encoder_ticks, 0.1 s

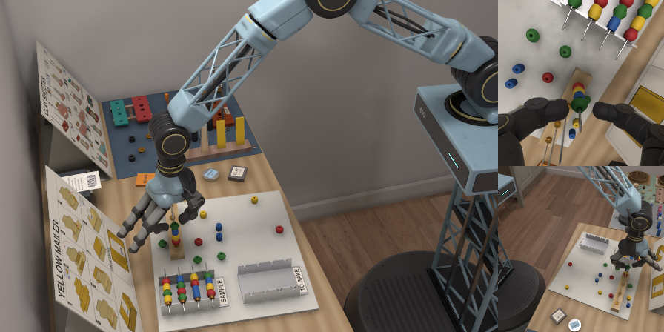R joints -2 54 7 82 -8 43 -15, 847 91 111, 4 1 -100, 90 44 4, 28, tips 0 -27 158, 30 124 157, 0 24 160, -30 125 157. Torso joints 584. Camera 841 1237 1228, -12 -76 -63, -99 16 0
2027,2660,2129,2979,1962,2532,1882,28,0,-27,158,30,124,157,0,24,160,-30,125,157,584

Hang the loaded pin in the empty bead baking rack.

2020,2650,2125,2977,1952,2548,1876,29,0,-27,158,30,124,157,0,25,160,-30,125,157,584
